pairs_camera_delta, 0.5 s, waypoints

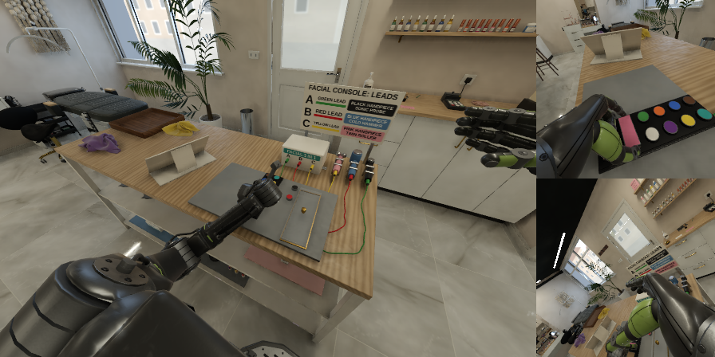R 286 -59 238, -87 -23 43, 47 -65 60, 96, tips 15 -12 123, 21 106 124, 4 106 125, -13 107 122, -28 104 102. L -51 76 715, 20 40 89, 90 28 -33, 39, tips 15 -10 124, 15 -84 125, 6 -45 63, -10 -42 56, -22 -42 51. Base. Camera 571, 0 -76 -65

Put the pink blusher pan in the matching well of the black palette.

R: position x=+0 y=+0 z=+0 | L: position x=-1 y=+4 z=+4 rotation rx=-0.1 ry=+0.1 rz=+0.1 grip=-15 thumb thumb_x=+0 thumb_y=-11 thumb_z=-1 index index_x=+1 index_y=+10 index_z=-1 middle middle_x=+0 middle_y=+0 middle_z=+0 ring ring_x=+0 ring_y=+0 ring_z=+1 little little_x=+1 little_y=+1 little_z=+0 | base forward=+0 left=+0 turn_left=+0.0
